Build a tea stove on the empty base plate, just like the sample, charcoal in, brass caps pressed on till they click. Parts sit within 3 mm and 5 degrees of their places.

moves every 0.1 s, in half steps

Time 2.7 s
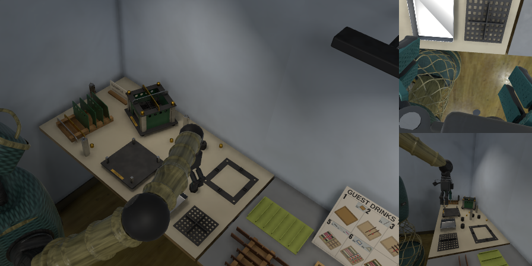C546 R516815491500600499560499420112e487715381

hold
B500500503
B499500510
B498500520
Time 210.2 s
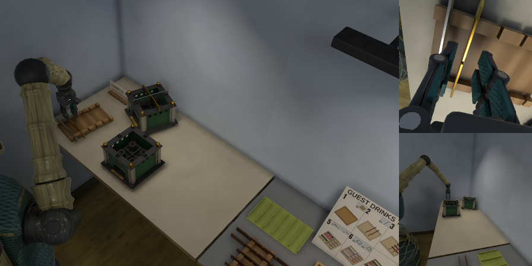C546 R365867620500600500573500568032e375732529

R504566501
R503568500
R500546500
R500520497
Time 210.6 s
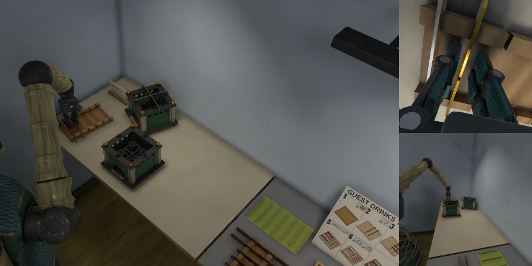C546 R366880621500600499573500568022e375739535

hold
R500500500
R500500500500500500478
hold
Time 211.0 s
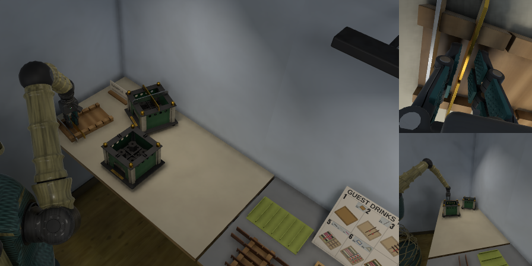C546 R366881620500600500573500568017e375739535

hold
R500500500
hold
hold
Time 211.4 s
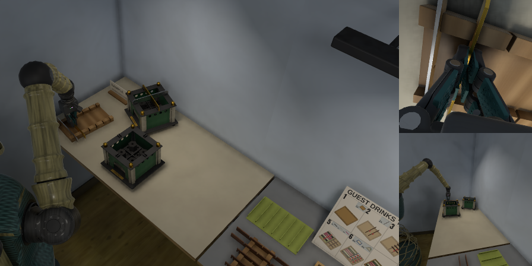C546 R366881620500600500573500568004e375739535

R500478500
R500454500
R500430497
R504416496
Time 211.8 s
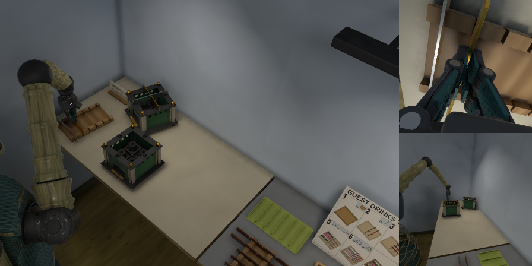C546 R366875620500600500573500568004e376734531

R518408487e506448456
R534410474499498499500
R549418464
R562430457500498500500
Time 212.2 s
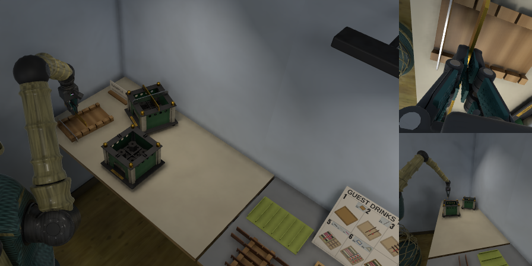C546 R371855616501600500572499569004e379721520

R571446449499496501500
R577456446497496500500
R580464444
R581468442499496499500
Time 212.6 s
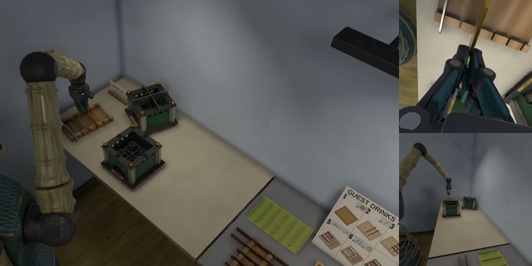C546 R390843604500600500571500571004e391710510

R583474441e546462455
R584480439499496499500e545466457
R583484441e547470457
R584484442499498499500e550474457
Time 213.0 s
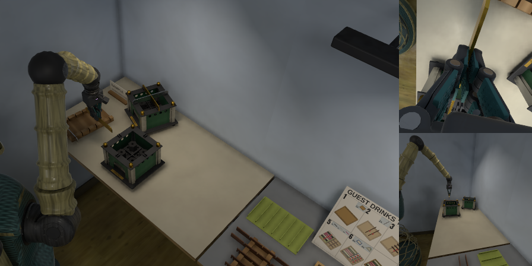C546 R408838591501600500569499573004e402702500

R585486441500496500500e552476455
R584488439500496500500e552478455
R584490439499496499500
R583492441
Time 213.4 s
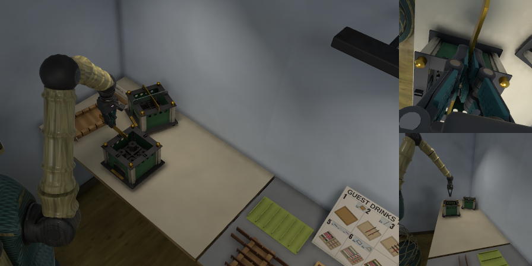C546 R427835578500600500567500575004e415697489

R584500439499498499500
R581508442499496499500
R567522454
R549534467
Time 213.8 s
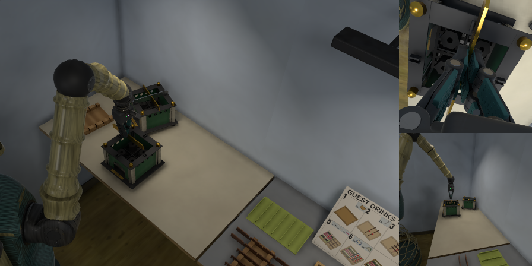C546 R445837566500600500565500576004e427695482

R524524481
R506506494
R500498497
R500498500
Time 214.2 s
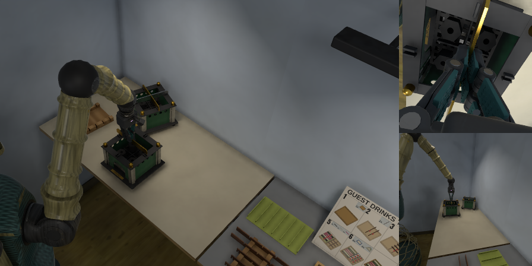C546 R448841564501600500565499576004e429696483

hold
R497502500500498500500
R497504497
R499506499
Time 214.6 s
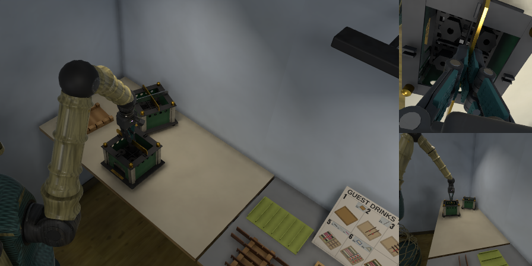C546 R448841564501600500564499577004e429696483

R500508500
R499510499
R499512499
R499512499
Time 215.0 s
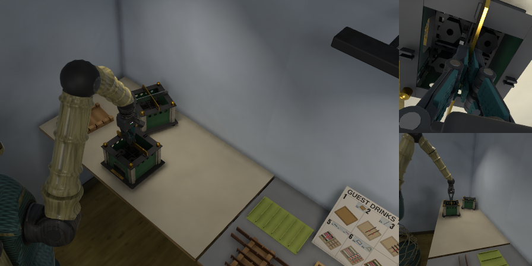C546 R448844564501600500565499576004e430697485

R500512500
R500510500
R500506500
hold
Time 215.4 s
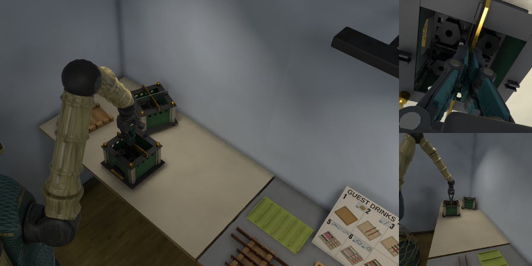C546 R448846564501600500565500576004e430698487

hold
R499502499500500500510
hold
hold
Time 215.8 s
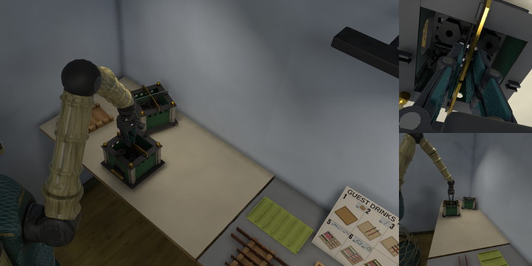C546 R448846563501600500565500576016e430698487

hold
R500486500
R499460501
R485438507500500500524e474480466
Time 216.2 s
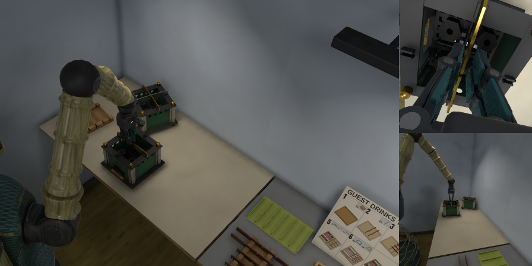C546 R448841564501600500565500576017e430697484

R461430520
R438446538500502500500
R419480549500504500500
R410508555500504500500
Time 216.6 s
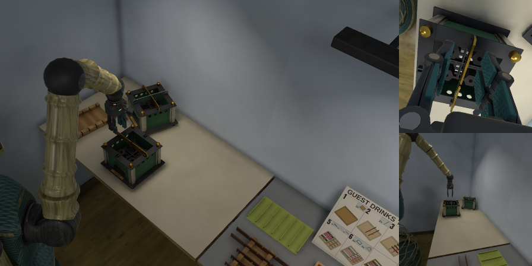C546 R433832572501600500566499575040e419694482

R409520554500504500500
R410526552500504500500
R410532552e443526556
R412536554501504501500e444530555
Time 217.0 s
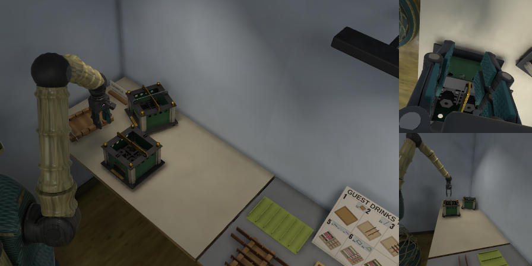C546 R415838582502600499568499574040e406699494

R412538554e448532553
R412540551501504501500
R413540552
R413542552501504501500
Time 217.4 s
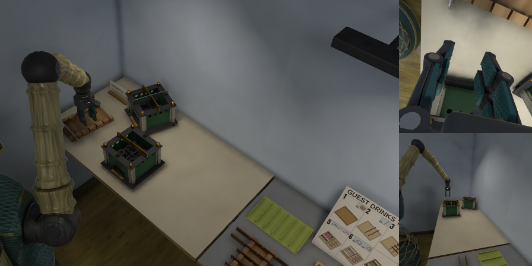C546 R396846594501600500570499572040e394707506

R414542551
R414542551501504501500
R414544551
R417546551500504500500e443554545
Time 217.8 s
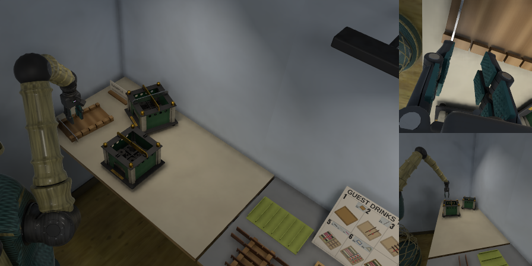C546 R374857606501600499571500570040e382717516

R419546549e447556543
R430544541501502501500e478546540
R452538529e498534534
R475526517501502501500e499522521
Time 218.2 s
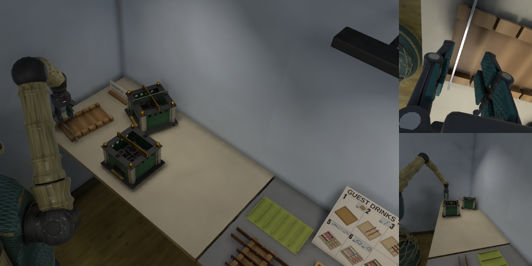C546 R361866614501600499573500569040e375727525

Re500508508
hold
hold
hold
